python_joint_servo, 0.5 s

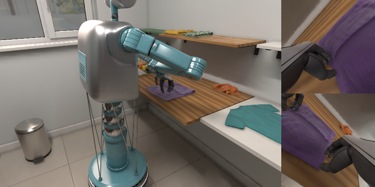R joints 68 39 -105 138 15 -94 103, 346 -120 852, 0 0 -100, 100 0 0, 29, tips 15 25 125, 21 69 126, 4 69 126. L joints 71 35 -98 108 30 -71 87, 459 119 803, -12 0 -99, -99 0 12, 29, tips 15 -25 124, 21 -69 125, 4 -69 125. Torso joints 313. Base. Camera -333 -988 1328, 44 80 -41, 87 -49 -2
right.servo_j([1.194, 0.683, -1.824, 2.402, 0.260, -1.649, 1.796])
right.gripper.move(0.029)
right.move_thumb(0.015, 0.025, 0.125)
right.move_index(0.021, 0.069, 0.126)
right.move_middle(0.004, 0.069, 0.126)
left.servo_j([1.238, 0.609, -1.718, 1.879, 0.531, -1.245, 1.521])
left.gripper.move(0.029)
left.move_thumb(0.015, -0.025, 0.124)
left.move_index(0.021, -0.069, 0.125)
left.move_middle(0.004, -0.069, 0.125)
torso.move(0.313)
base.move(0.000, 0.000, 0.000)

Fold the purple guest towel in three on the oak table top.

right.servo_j([1.193, 0.682, -1.825, 2.401, 0.259, -1.648, 1.796])
right.move_thumb(0.015, 0.025, 0.124)
left.servo_j([1.272, 0.636, -1.727, 1.978, 0.535, -1.303, 1.555])
left.move_index(0.021, -0.068, 0.125)
left.move_middle(0.004, -0.070, 0.125)
